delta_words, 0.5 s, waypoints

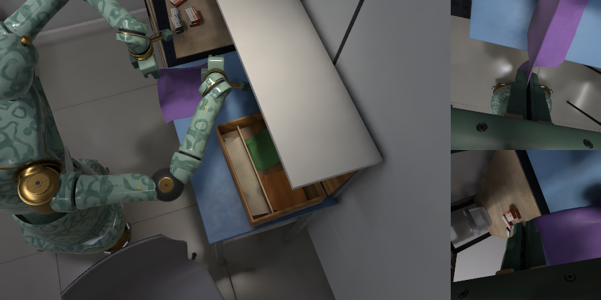R -28 989 726, 0 57 82, -1 82 -57, 2. L -221 984 687, 13 99 6, 30 2 -95, 2. Base. Camera 1144, 0 92 40, 100 0 0

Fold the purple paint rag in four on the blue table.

R left 6 down 20 away 16 tipnear 3 ccw 1 close 1 L left 6 down 20 away 18 tipaway 1 tipleft 1 close 1 B500500500
